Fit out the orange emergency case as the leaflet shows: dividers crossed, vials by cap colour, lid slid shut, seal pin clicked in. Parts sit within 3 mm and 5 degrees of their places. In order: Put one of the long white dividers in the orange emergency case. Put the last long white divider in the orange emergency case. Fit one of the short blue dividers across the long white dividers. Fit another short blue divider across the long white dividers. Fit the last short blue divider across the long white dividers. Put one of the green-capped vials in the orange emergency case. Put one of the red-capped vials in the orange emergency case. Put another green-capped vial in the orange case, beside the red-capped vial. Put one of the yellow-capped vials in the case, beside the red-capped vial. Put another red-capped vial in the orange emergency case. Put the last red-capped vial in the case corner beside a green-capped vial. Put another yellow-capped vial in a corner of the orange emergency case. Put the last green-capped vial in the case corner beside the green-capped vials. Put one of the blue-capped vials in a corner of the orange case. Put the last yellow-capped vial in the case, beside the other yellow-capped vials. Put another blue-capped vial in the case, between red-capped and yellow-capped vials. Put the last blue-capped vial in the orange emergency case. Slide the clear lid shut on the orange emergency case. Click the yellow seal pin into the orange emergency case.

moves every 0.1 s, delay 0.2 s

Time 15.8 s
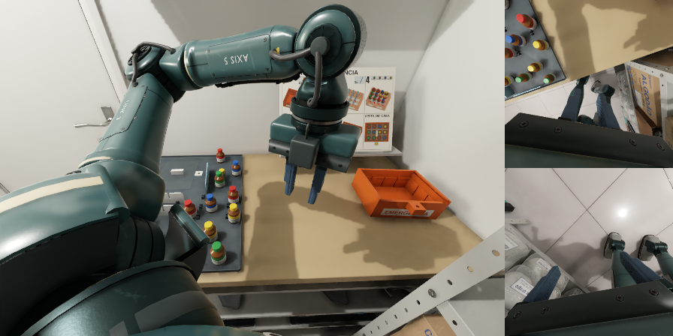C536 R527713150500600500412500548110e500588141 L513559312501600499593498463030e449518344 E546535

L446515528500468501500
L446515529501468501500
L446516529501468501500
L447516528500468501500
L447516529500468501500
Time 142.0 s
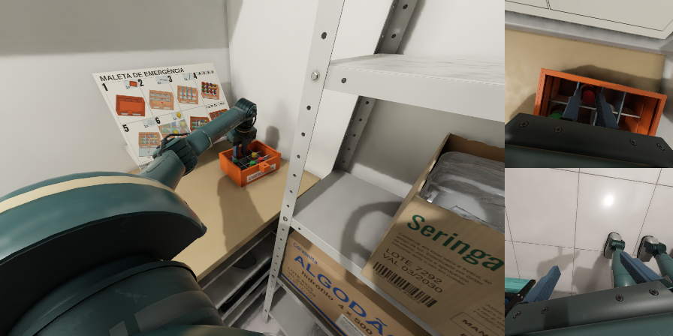C536 R527713150500600500412500548110e501588141 L486602421485596523580498560028e453561347 E546535

L487461479
L477466466500498500500
L469482455500497500500
L465495448499496500500
L464500446499496500500
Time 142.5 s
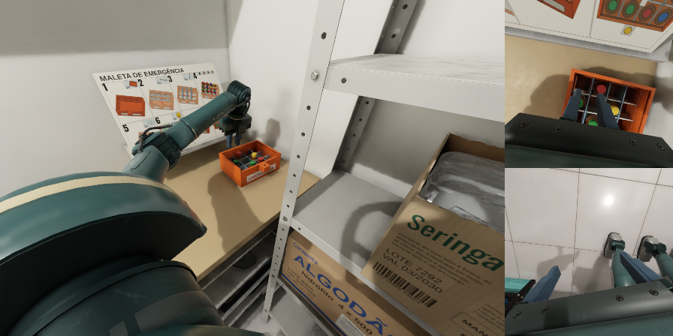C536 R527713150500600500412500548110e501588141 L477588408484596523578498562028e436557344 E546535

L464500445499496500500
L464500444499497500500
L464500444498497500500
L465501444498496500500
L465501444498495500500
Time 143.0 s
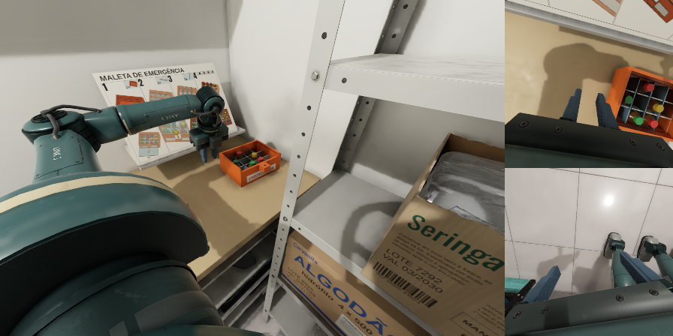C536 R527713150500600500412500548110e501588141 L457587378482596522574498567028e407532325 E546535

L465500444498496499500e479457444
L465500446499496499500e482467441
L466500447499496500500e486474440
L471500454499497500500
L478500465499498500500
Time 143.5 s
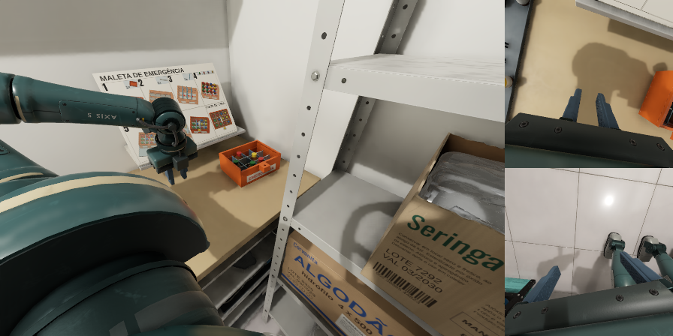C536 R527713150500600500412500548110e501588141 L439587350481596520569499572028e397510296 E546535

L486501479499498500500
L494501491
L499500498
hold
hold
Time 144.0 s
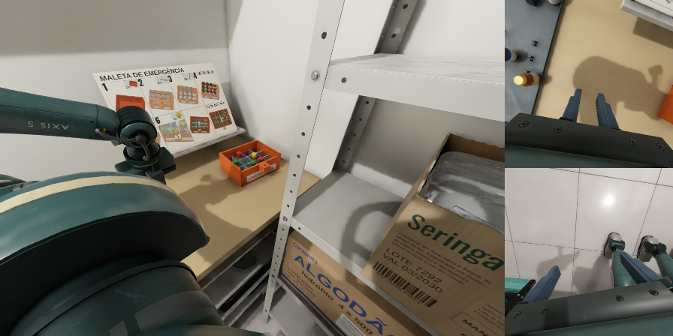C536 R527713150500600500412500548110e501588141 L434588343480596519568499573028e395506283 E546535

B500500504
B500500513
B500500527
B500500542
B500500555
B500500564
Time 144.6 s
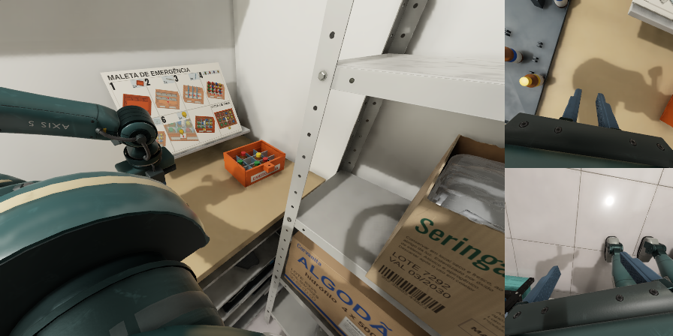C536 R527713150500600500412500548110e501588141 L434588343480596519568499573028e395506283 E546535

B500500571
B500500575
B500500576
B500500574
B500500569
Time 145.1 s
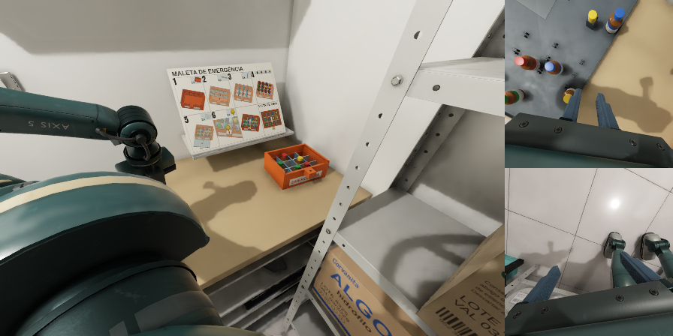C536 R527713150500600500412500548110e501588141 L434588343480596519568499573028e395506283 E546535

B499500561
B499500551
B500500538
B500500524
hold
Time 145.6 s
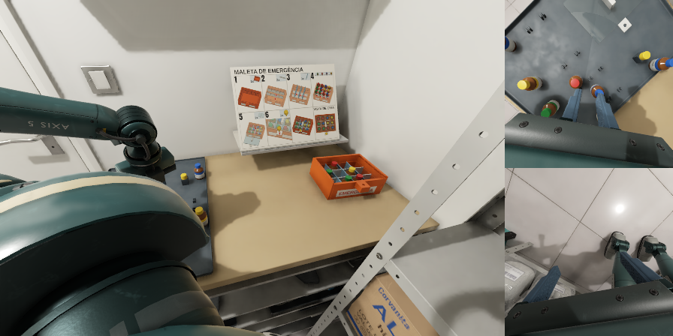C536 R527713150500600500412500548110e502588141 L434588343481596519568499573028e395506282 E546535

hold
hold
hold
hold
L500502500500500500508
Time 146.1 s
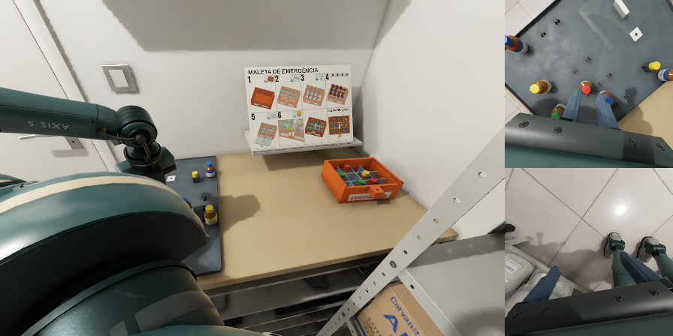C536 R527713150500600500412500548110e501588141 L434588343480596519568499573028e395506283 E546535

L499511500
L498522499
L498528499
L499529499
L499525500
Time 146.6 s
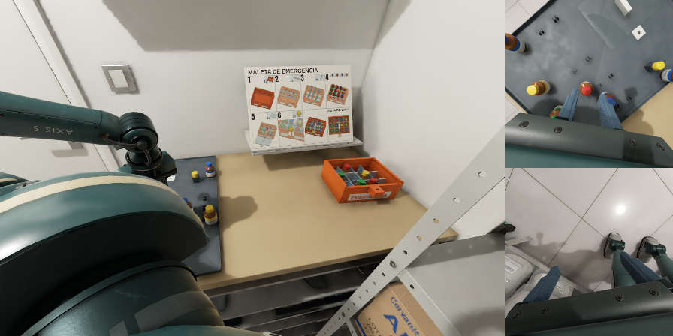C536 R527713150500600500412500548110e501588141 L434595342480596519568499573036e396508287 E546535

L499520500
L500512500
hold
hold
hold
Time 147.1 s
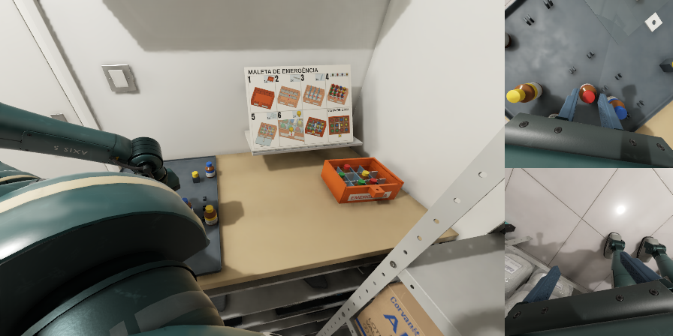C536 R527713150500600500412500548110e501588141 L433604342480596519568499573036e396510292 E546535

L500500500500500500464
hold
hold
hold
hold
hold
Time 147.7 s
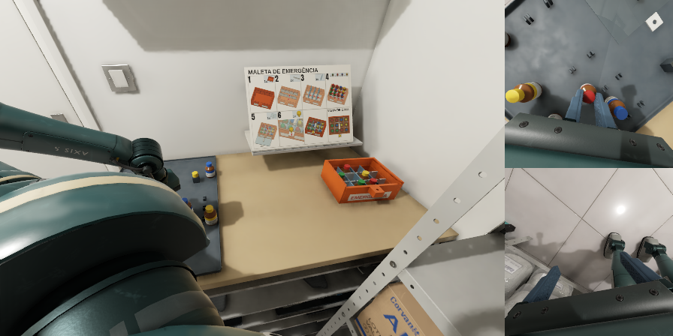C536 R527713150500600500412500548110e501588141 L433604342480596519568499573020e396510292 E546535

L500492500
L500479500
L500462500e499492476
L500449500e498493470
L500448500e493505473
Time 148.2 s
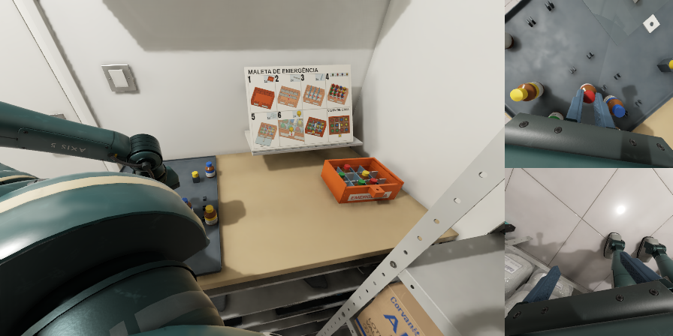C536 R527713150500600500412500548110e501588141 L433596342480596519568499573020e396507287 E546535

L500458500e489517483
L500474500e490519493
L499488501e495510499
hold
L500500500
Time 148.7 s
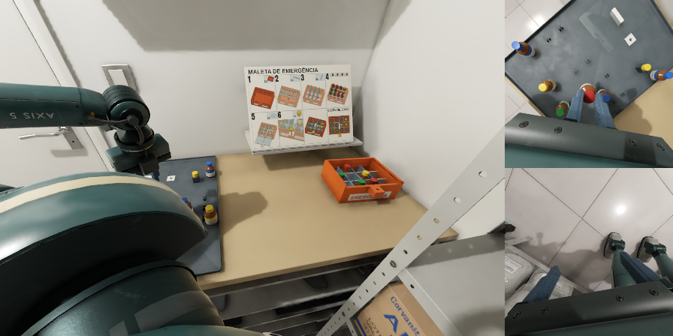C536 R527712150500600500412500548110e501588141 L433577342481596519568499573020e392512279 E546535

hold
hold
B500500499
B500500490
B500500473
B500500455
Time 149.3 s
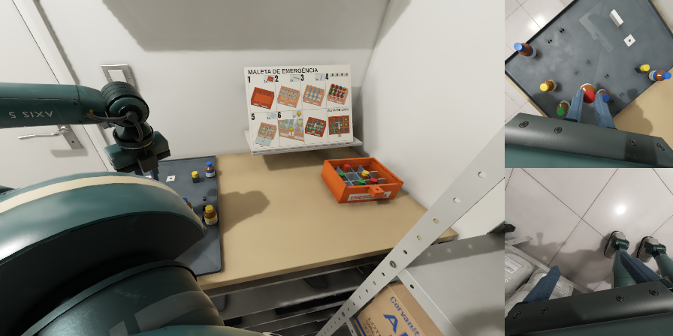C536 R527713150500600500412500548110e501588141 L433577342480596519568499573020e392512279 E546535

B500500442
B500500437
B500500439
B500500449
B500500464
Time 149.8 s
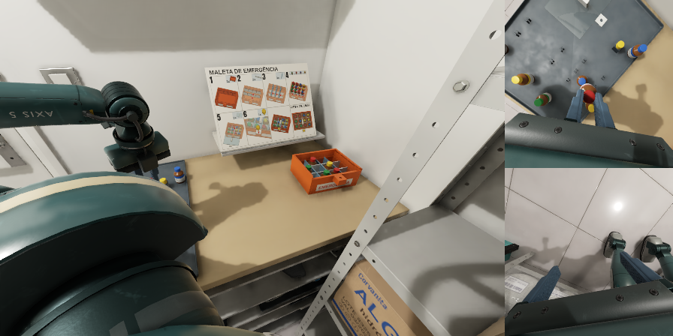C536 R527713150500600500412500548110e502588141 L433577342480596519568499573020e391512277 E546535

B500500483
hold
hold
hold
hold
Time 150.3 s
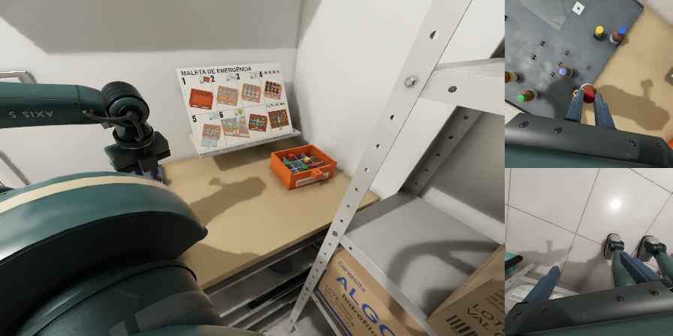C536 R527713150500600500412500548110e501588141 L433577342480596519568499573020e392512279 E546535

L511500508500502500500
L524500517500503500500
L537501527500505500500
L546501534500506500500
L552500538500507500500
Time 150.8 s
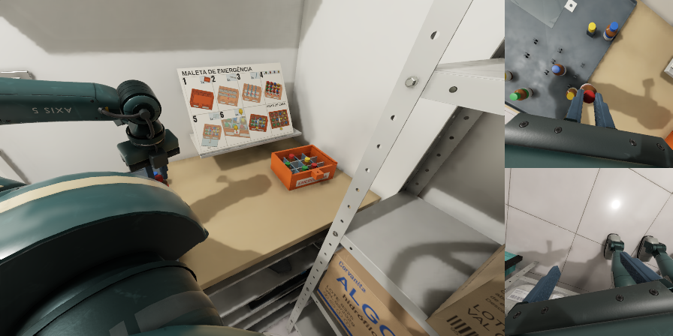C536 R527713150500600500412500548110e501588141 L442577348481596520571499570020e394513292 E546535

L553500538500507500500
L549501535501507499500
L544500532501507499500
L542500530501506500500
L543501531500506500500e550568544
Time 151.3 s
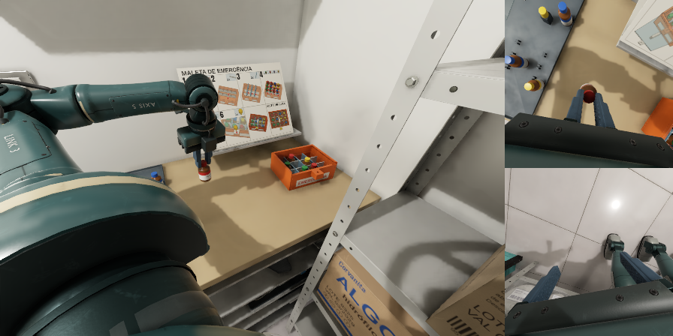C536 R527713150500600500412500548110e501588141 L468577367484596522579499561020e408533326 E546535

L545502532500506500500e554545535
L550498534501507500500e557521530
L553499536502507500500e555506525
L555500538501508500500e554493521
L555500539501508500500e553483517
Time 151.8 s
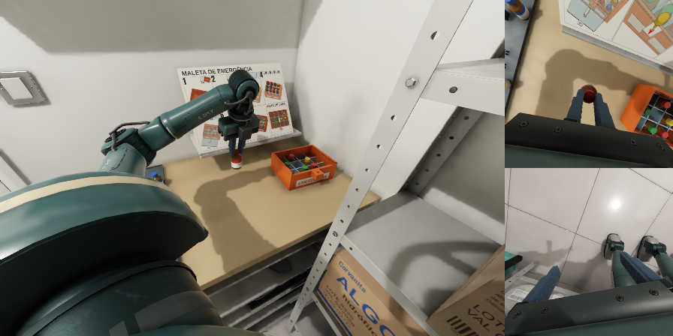C536 R527713150500600500412500548110e501588141 L495578386487597522586500551020e436554344 E546535

L554499539501508499500e552481512
L553499539502508499500
L551501538502507499500
L548505535501507500500
L535510527501506500500
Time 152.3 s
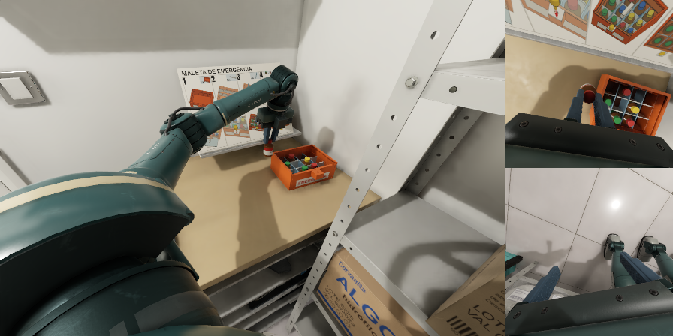C536 R527713150500600500412500548110e501588141 L521578403490597523591500541020e467547349 E546535

L521515517
L508512509502501499500
L502506504
hold
hold
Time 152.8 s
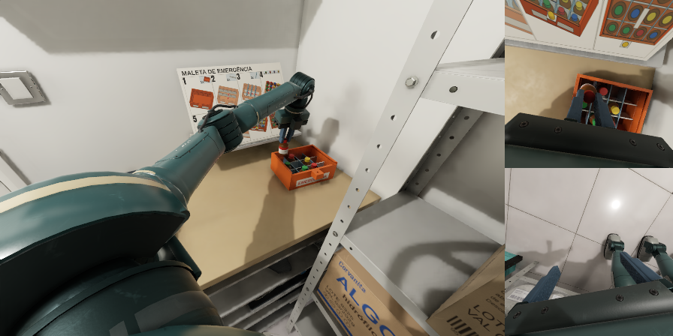C536 R527713150500600500412500548110e501588141 L531583411491596525593499536020e482545347 E546535

L499510502
L499520503
L499529502
L500531501
L500530500
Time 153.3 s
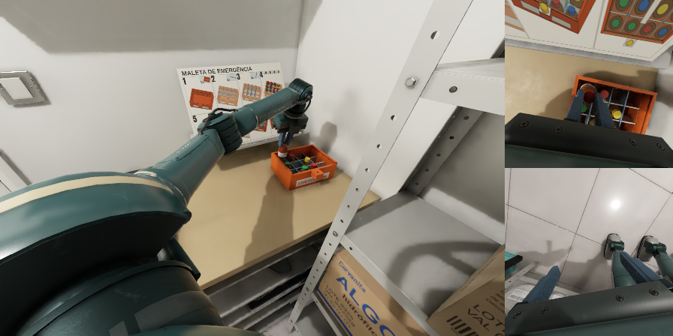C536 R527713150500600500412500548110e501588141 L531591411491596525593499536020e481548347 E546535

L500527500
L500522500
L500516500
L500509500
L500503500
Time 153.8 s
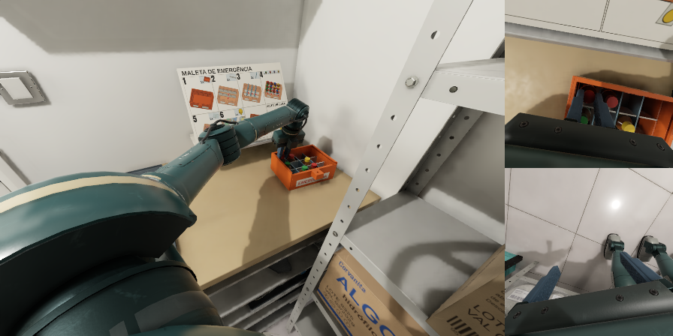C536 R527713150500600500412500548110e501588141 L531604412491596525593499536020e481554347 E546535

hold
hold
L500502500500501500510
L500502500500501500508
L500501500500500500500
hold
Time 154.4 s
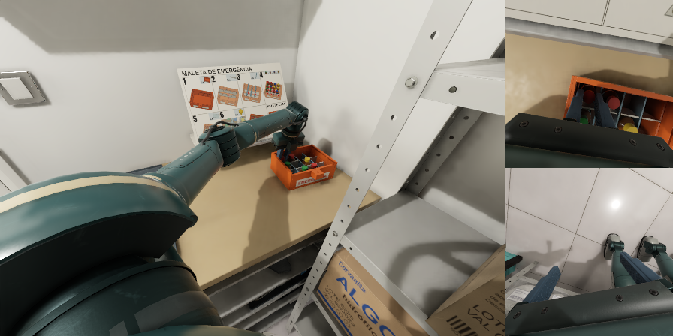C536 R527713150500600500412500548110e501588141 L531605412491596525594499535028e480554347 E546535

L500492500
L499480499
L492467493499499499500
L480460483497497498500
L465467473494495498500
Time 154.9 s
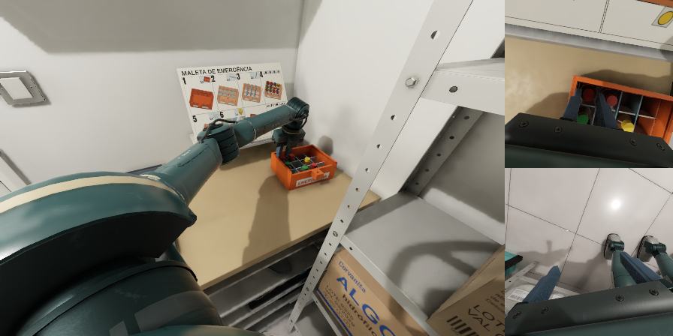C536 R527713150500600500412500548110e500588141 L530597410492596525593499536028e478552348 E546535

L455482464493494497500
L450496458492493497500
L448500456491492497500
L448501456491492497500
L449501456492493496500
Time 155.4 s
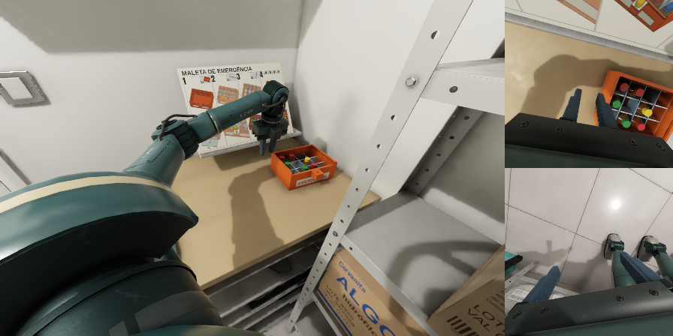C536 R527713150500600500412500548110e501588141 L505588390496599512588498547028e448551348 E546535

L449501456492493496500
L449500456491493495500
L449501456491492495500
L449500456492492495500
L449500456492493495500
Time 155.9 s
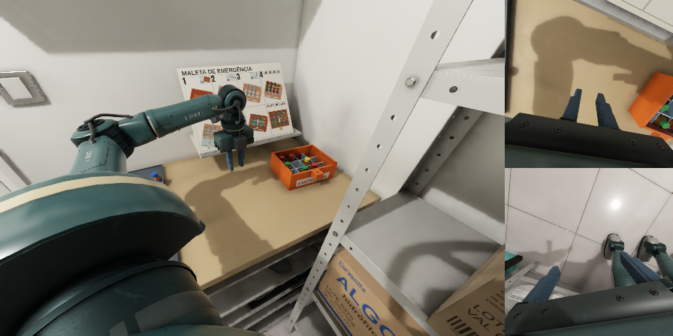C536 R527713150500600500412500548110e501588141 L481588370502600500582498557028e415544333 E546535

L449500456492493495500
L450500456492492494500e464468438
L450499457492492494500e470476435
L451499458493493494500
L452500459494493494500
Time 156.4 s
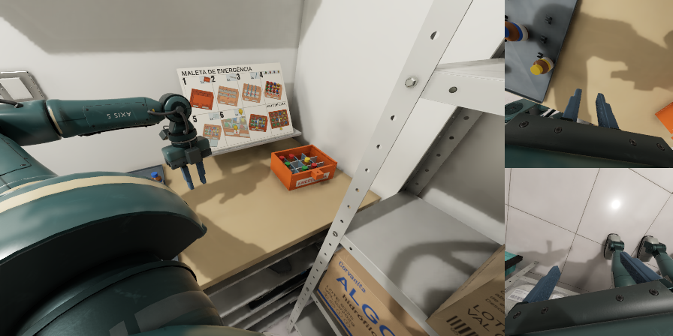C536 R527713150500600500412500548110e501588141 L455588348513599489574498568028e394527303 E546535

L460502465495494495500
L471506475496496497500
L484507486497498498500
L493504494
hold
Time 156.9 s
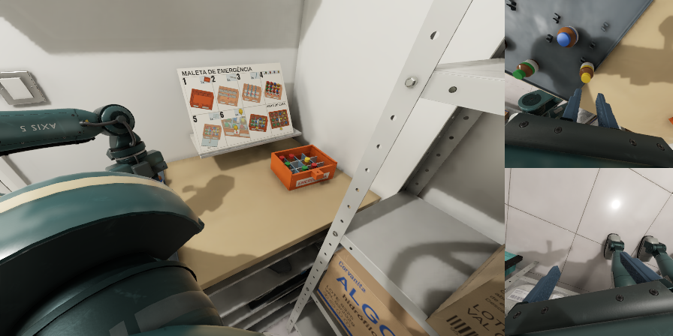C536 R527713150500600500412500548110e501588141 L437590333521596483567498574028e388522278 E546535

hold
hold
L500510500500500500509
L501519500e499506505
L501524500e499507507
L501524500e499505506
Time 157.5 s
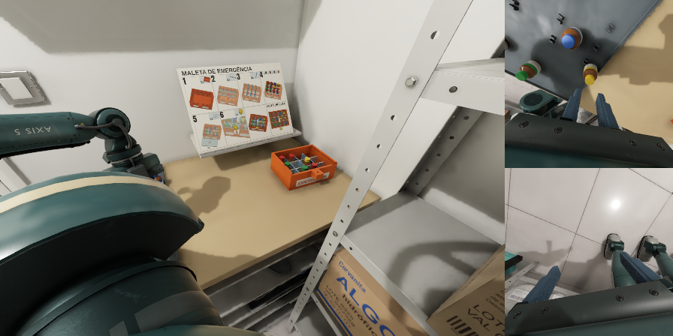C536 R527713150500600500412500548110e501588141 L436593332522596483567498574036e388523279 E546535

L500522499500500501500e500503507
L499518500
L500510500
hold
hold
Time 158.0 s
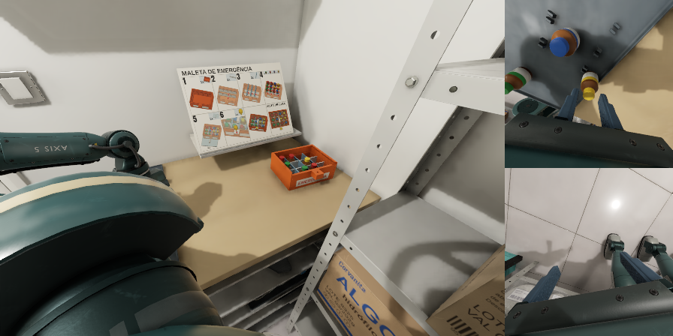C536 R527713150500600500412500548110e501588141 L437604332521596482567499574037e388525282 E546535

hold
L500500500500500500463
hold
hold
hold
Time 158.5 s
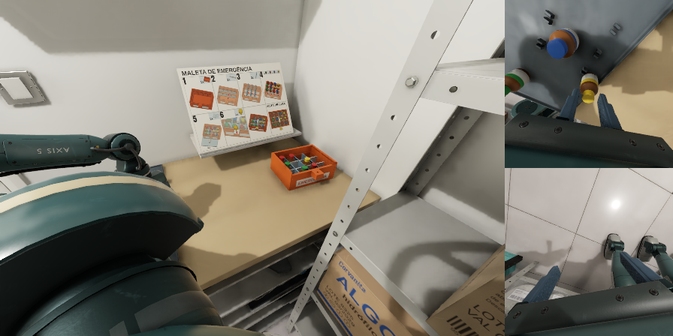C536 R527713150500600500412500548110e501588141 L437604332521596482567499574025e388525282 E546535

hold
hold
L500498500
L500486500
L500471500
L500455500
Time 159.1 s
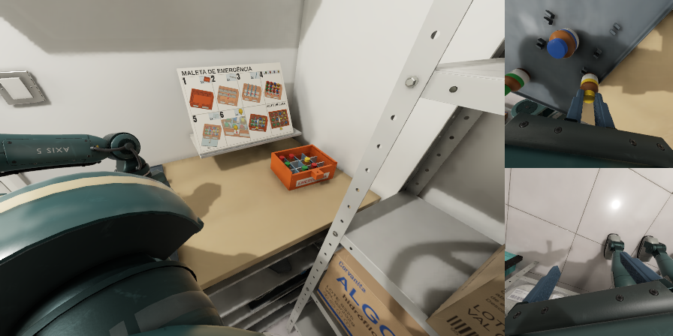C536 R527713150500600500412500548110e501588141 L437602332521596482567499574019e388525281 E546535

L500447500
L499452500e501495491
L500465500
L500482500
L500494500
